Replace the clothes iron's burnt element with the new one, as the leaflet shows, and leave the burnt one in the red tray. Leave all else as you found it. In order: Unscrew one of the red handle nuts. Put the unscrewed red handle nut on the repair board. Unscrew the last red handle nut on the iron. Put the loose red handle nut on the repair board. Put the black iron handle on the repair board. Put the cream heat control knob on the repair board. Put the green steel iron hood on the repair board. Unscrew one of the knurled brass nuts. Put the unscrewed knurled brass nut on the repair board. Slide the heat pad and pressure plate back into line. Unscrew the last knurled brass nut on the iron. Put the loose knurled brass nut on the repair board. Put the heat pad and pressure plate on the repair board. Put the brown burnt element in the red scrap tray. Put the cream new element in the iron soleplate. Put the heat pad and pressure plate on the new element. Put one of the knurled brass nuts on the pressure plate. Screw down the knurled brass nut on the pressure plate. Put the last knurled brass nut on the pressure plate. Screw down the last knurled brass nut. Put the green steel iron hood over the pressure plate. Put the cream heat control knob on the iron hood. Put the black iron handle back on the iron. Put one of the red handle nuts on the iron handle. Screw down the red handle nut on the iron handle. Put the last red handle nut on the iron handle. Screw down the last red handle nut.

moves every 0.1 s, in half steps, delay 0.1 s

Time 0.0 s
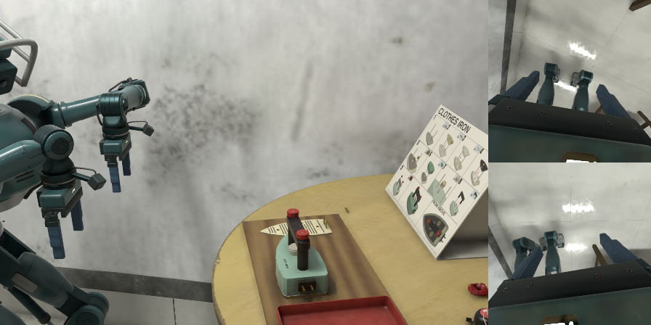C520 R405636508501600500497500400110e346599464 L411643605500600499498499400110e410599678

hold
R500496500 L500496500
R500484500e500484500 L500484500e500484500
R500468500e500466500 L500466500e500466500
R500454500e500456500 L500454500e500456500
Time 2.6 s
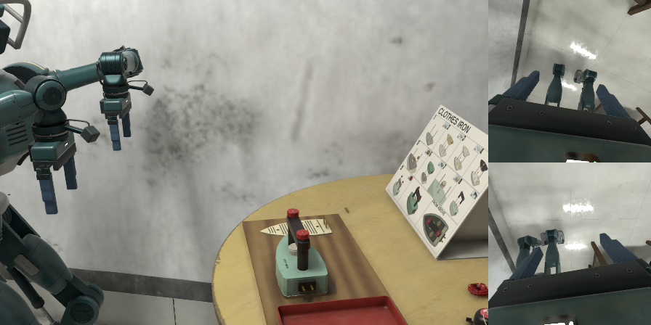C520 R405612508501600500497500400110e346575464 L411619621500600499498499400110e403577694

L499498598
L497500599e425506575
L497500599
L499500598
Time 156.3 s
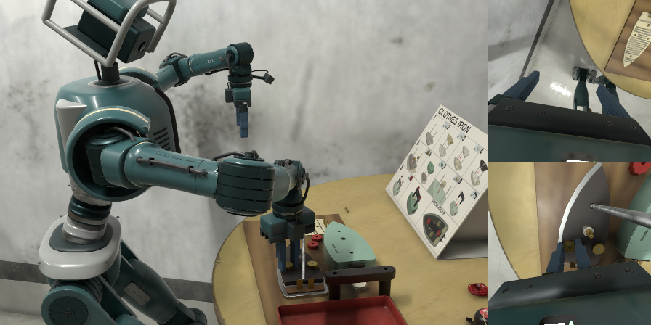C520 R519662520501600500584499554020e497584452 L493619637500600500511500401110e442583688

R500496500500390500500e501488502
R500498500500390500500
R500498500500396500500
R500500500500436500500
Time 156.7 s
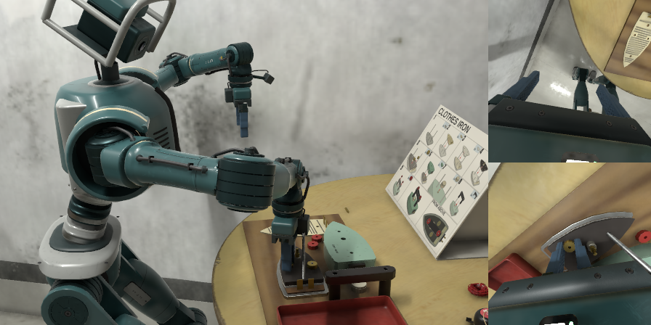C520 R519661520501600499517500599020e498583452 L493619637500600500511500401110e442583688

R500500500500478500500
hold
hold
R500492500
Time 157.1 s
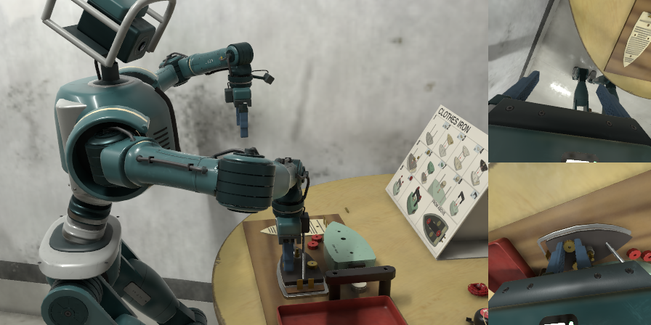C520 R519661520501600499498501600020e498583452 L493619637500600500511500401110e442583688

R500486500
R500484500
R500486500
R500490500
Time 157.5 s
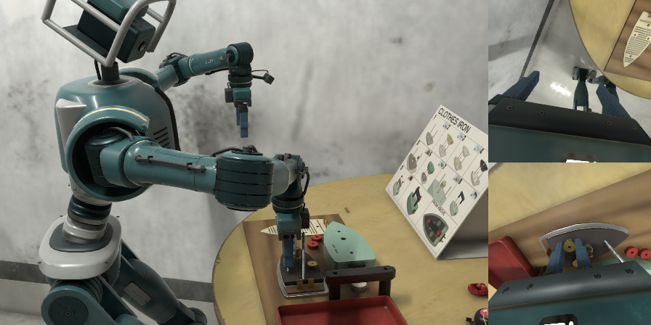C520 R519659520501600499498501600021e497582452 L493619637500600500511500401110e442583688

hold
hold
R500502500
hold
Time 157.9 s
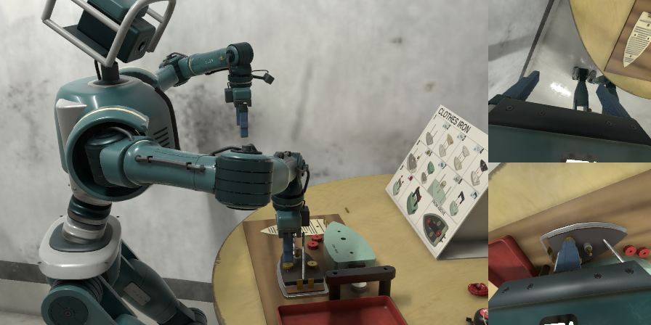C520 R519658520501600499498501600000e497581451 L493619637500600500511500401110e442583688

hold
R500500500500500500531
hold
hold
hold
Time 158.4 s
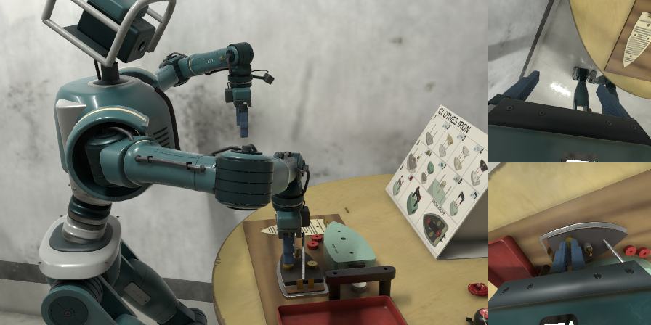C520 R519658520501600499498501600013e497581451 L493619637500600500511500401110e442583688

hold
hold
R500500500500506500500
R500500500500542500500
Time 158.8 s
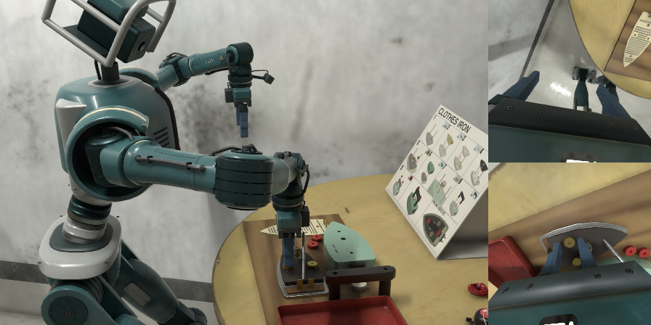C520 R519658520501600499498501600031e497581451 L493619637500600500511500401110e442583688

R500500500500584500500
R500500500500606500500e500502500
R500500500500610500500
R500500500500610500500
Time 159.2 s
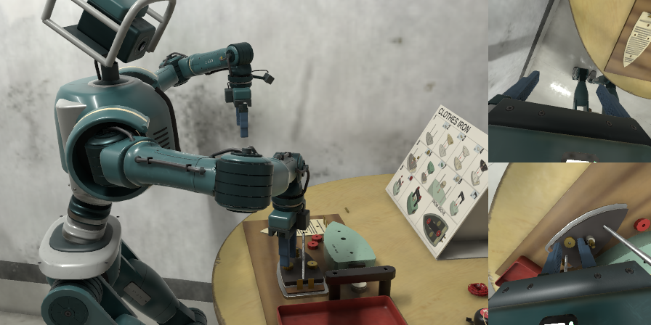C520 R519658520501600499549500587031e497582451 L493619637500600500511500401110e442583688

R500500500500610500500e499500498
R500500500500610500500
R500500500500606500500
R500500500500570500500
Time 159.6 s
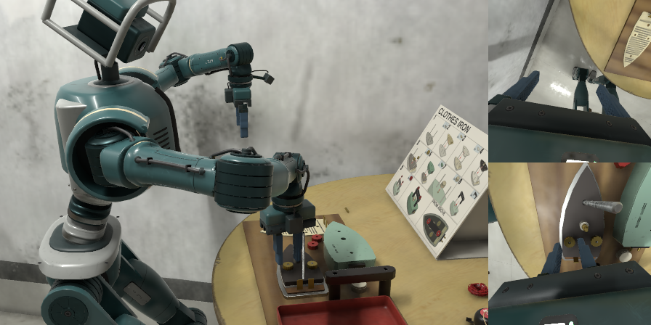C520 R519658520501600500597499522031e497583451 L493619637500600500511500401110e442583688

hold
R500500500500504500500
hold
hold
R500508500
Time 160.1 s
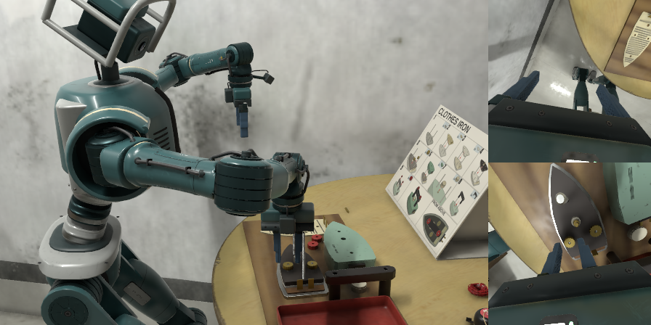C520 R519658520501600500600499491031e497583451 L493619637500600500511500401110e442583688

R500516500
R500518500
R500518500500500500469
hold
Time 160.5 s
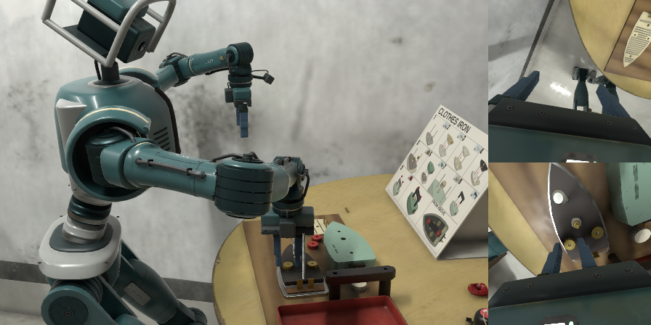C520 R519661520501600500600499491031e497585451 L493619637500600500511500401110e442583688

hold
hold
R500500500500494500500
R500500500500458500500e502492504
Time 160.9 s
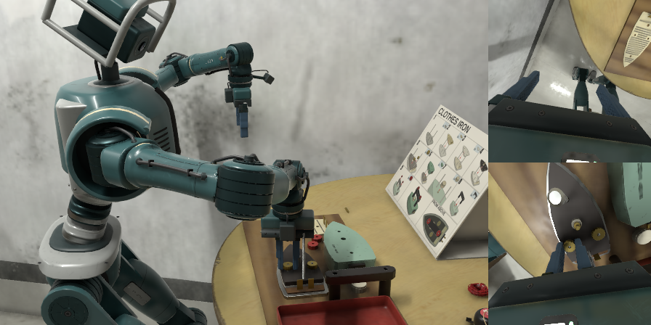C520 R519662520501600500600499491021e497585451 L493619637500600500511500401110e442583688

R500500500500416500500
R500498500500394500500
R498498501500388500500e501492502
R499496503500386500500
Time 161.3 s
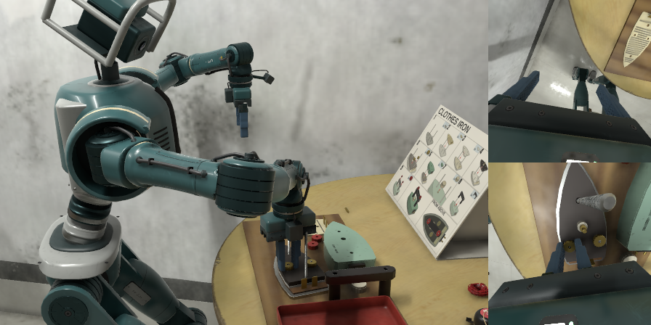C520 R520662519501600499591499542021e497584451 L493619637500600500511500401110e442583688

R499496503500386500500
R500496500500388500500e500492500
R500494500502396499500
R500496500500432500500
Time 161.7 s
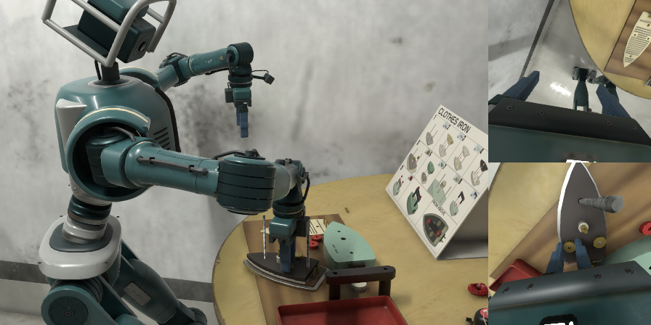C520 R519662520501600499528501596021e498583452 L493619637500600500511500401110e442583688

R500500500500474500500
hold
hold
R500492500
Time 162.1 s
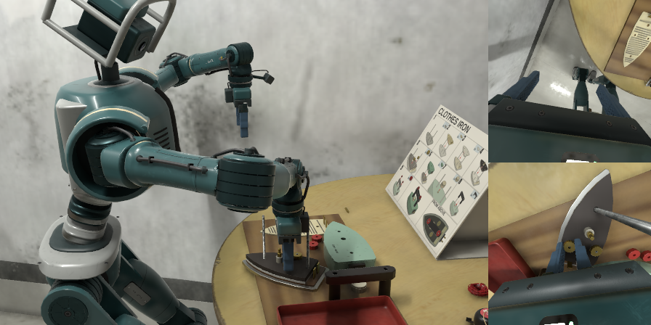C520 R519661520501600500498500600020e498583452 L493619637500600500511500401110e442583688

R500486500
R500484500
R500486500
R500492500
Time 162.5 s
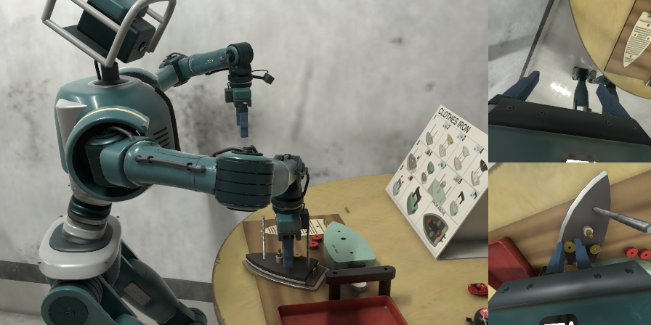C520 R519659520501600500498500600020e497582451 L493619637500600500511500401110e442583688

hold
hold
R500480500
R500456500
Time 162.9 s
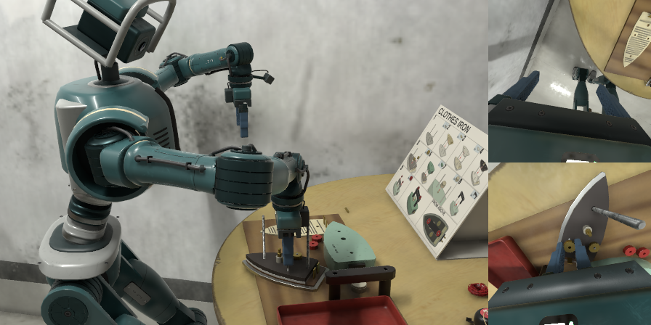C520 R519658520501600500498500600020e497581451 L493619637500600500511500401110e442583688

R500438500e492468498
R499428498e490464494
R502424499e489468492
R510426497e490466499
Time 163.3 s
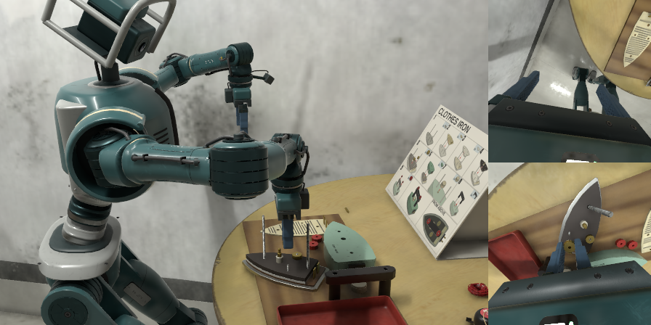C520 R519645520501600500498500600020e495575450 L493619637500600500511500401110e442583688

R534444488498504501500e495476503
R562462480498508501500
R583482473500508500500
R588498470500510500500
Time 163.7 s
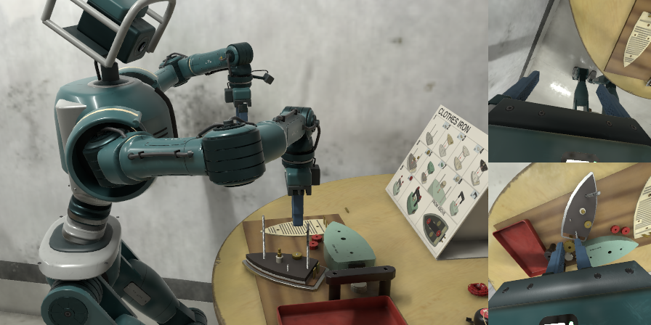C520 R526633517501600499502501600020e494570450 L493619637500600500511500401110e442583688

R575512475499508498500
R556528481501506497500
R536558487e511522508
R519586494500502500500e511528508
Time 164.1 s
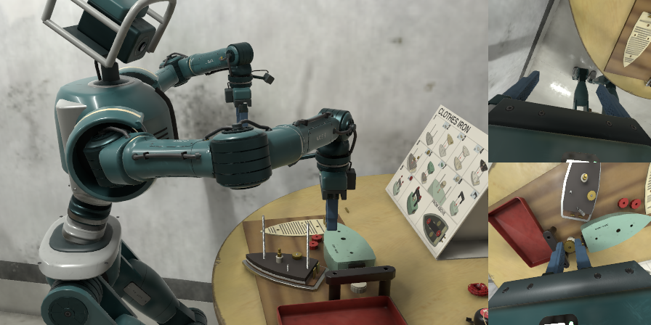C520 R542635512500600500507500600020e497573452 L493619637500600500511500401110e442583688

R508600498e511536508
R502600499
R500590500
R500576500
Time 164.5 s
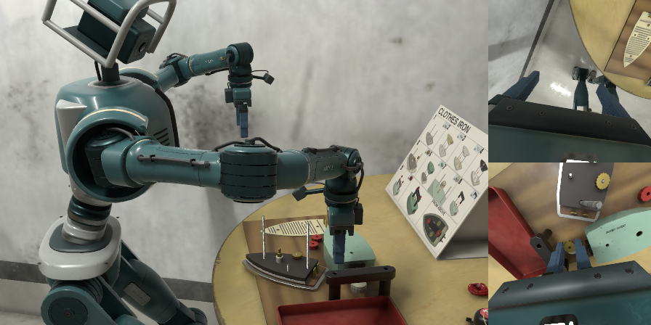C520 R545655511500600499508501600020e499581455 L493619637500600500511500401110e442583688

R500552500
R500532500
R500522500
R500518500
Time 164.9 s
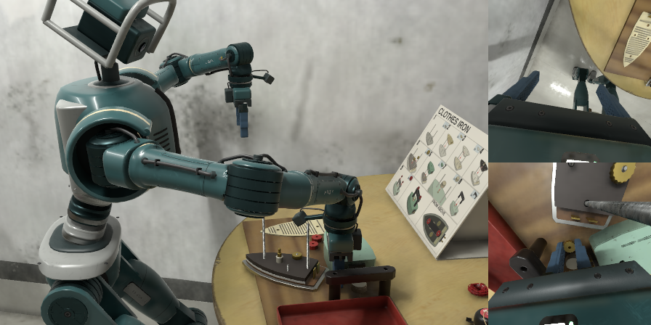C520 R545668511500600499508501600020e501587456 L493619637500600500511500401110e442583688

R500510500
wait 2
R500502500
R500498500500502500511
hold
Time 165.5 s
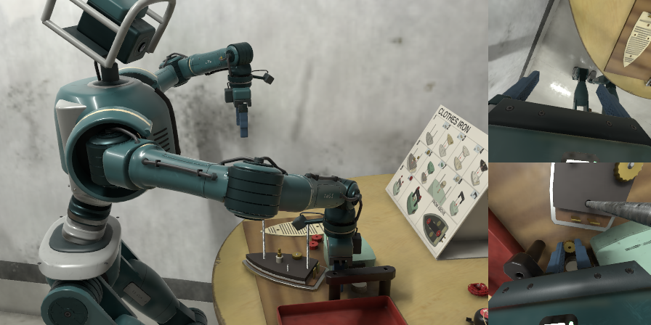C520 R545669511501600499508501600020e501588456 L493619637500600500511500401110e442583688

hold
hold
R500496500
R500478500e499484498
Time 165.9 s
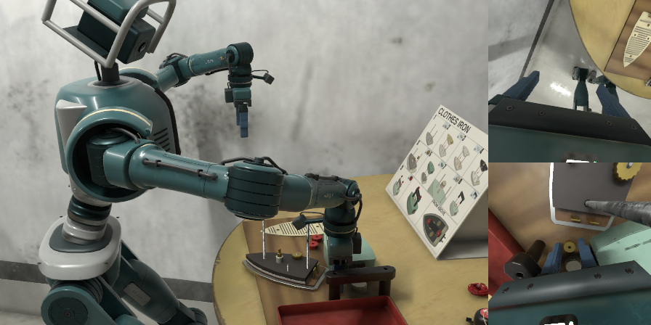C520 R545669511501600499509501600031e501588456 L493619637500600500511500401110e442583688

R500454500e494472494 Le498496501
R500432500e493468490
R496420502500508500500e489464488
R494416506500536500500
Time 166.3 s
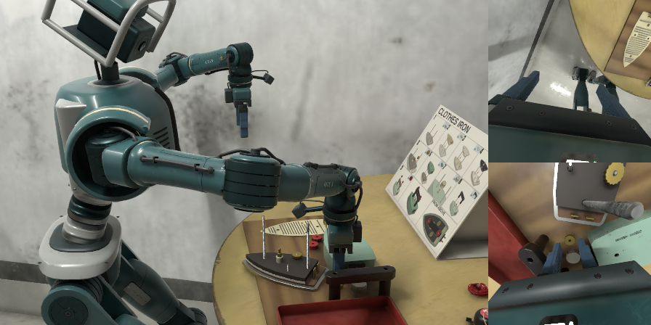C520 R545660511501600499509501600031e500583455 L493619637500600500511500401110e442583688

R489424508500564500500
R486440512501582502500
R484458513499588503500e496472502
R484472513499590503500
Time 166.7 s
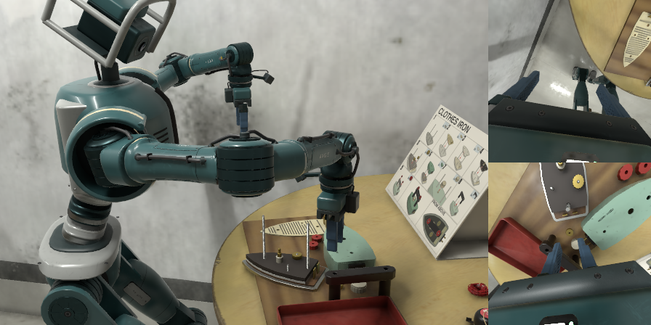C520 R543644512501600500549499587031e498576453 L493619637500600500511500401110e442583688

R484478513500592500500
R484482513500592500500
R486482512498592501500e501484506
R484484513498590501500e499478507
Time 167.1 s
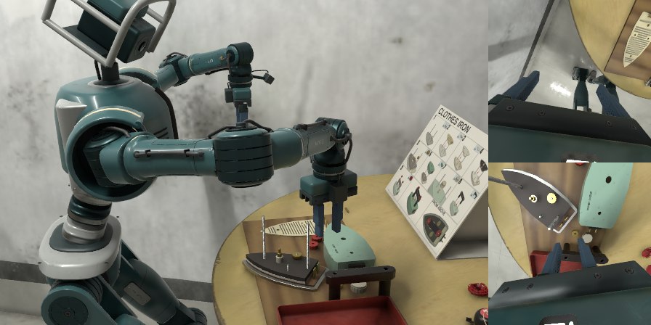C520 R540638515501600500593499536031e497573454 L493619637500600500511500401110e442583688

R484484513500590500500e497482504
R486484512500592500500e497484504
R486484512500592500500e498482505
R484484513500592500500e498484505
